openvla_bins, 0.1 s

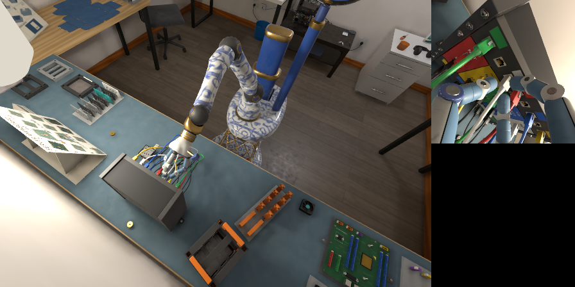R -182 114 759, -48 88 6, -84 -44 -32, 18, tips 0 -17 147, 16 9 147, -14 8 146. Base. Camera 953, 7 -52 -85

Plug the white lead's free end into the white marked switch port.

128 127 128 128 128 128 42 128 128 128 128 128 128 128 128 128 128 128 128
